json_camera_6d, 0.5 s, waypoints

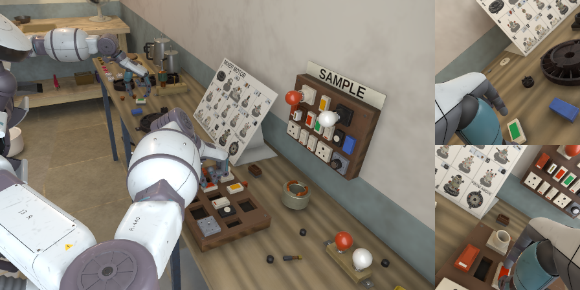R -23 108 965, -4 83 56, 91 -21 37, 5, tips 21 40 153, 24 76 155, 8 54 93. L -375 -252 1516, -4 84 54, -99 3 -12, 34, tips 21 -20 153, 21 -96 155, 9 -54 93. Camera 686, 4 -84 -54
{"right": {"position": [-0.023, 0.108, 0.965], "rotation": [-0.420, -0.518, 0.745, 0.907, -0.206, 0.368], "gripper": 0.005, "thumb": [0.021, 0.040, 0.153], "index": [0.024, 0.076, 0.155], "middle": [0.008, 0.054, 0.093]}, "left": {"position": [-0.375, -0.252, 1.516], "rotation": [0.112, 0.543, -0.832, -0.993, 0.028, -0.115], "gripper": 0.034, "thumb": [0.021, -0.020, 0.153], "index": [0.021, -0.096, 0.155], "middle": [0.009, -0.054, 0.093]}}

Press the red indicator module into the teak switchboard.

{"right": {"position": [-0.023, 0.106, 0.963], "rotation": [-0.421, -0.511, 0.749, 0.906, -0.191, 0.378], "gripper": 0.020, "thumb": [0.021, 0.028, 0.154], "index": [0.022, 0.088, 0.155], "middle": [0.008, 0.055, 0.092]}, "left": {"position": [-0.372, -0.251, 1.517], "rotation": [0.112, 0.543, -0.832, -0.993, 0.026, -0.117], "gripper": 0.035, "thumb": [0.022, -0.020, 0.153], "index": [0.021, -0.096, 0.155], "middle": [0.009, -0.054, 0.092]}}
